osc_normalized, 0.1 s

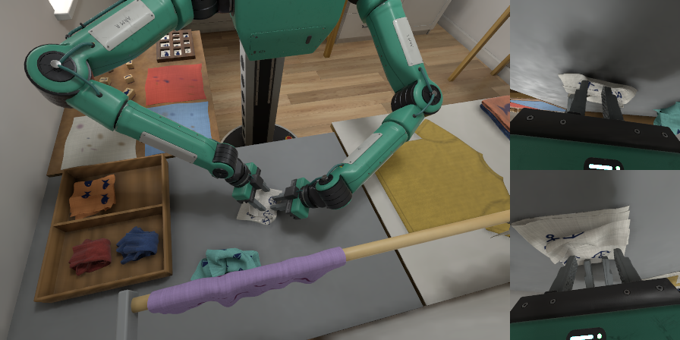R 527 -161 30, 25 51 -82, -90 44 0, 58. L 547 -125 18, -32 -57 -76, 88 -48 -1, 22. Base. Camera 826 -283 719, -50 15 -85, 24 97 3

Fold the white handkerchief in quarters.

[-0.001, 0.000, -0.025, 0.000, 0.000, 0.000, -0.05, 0.000, 0.000, -0.006, 0.000, 0.000, 0.000, 0.60, 0.000, 0.000, 0.000]
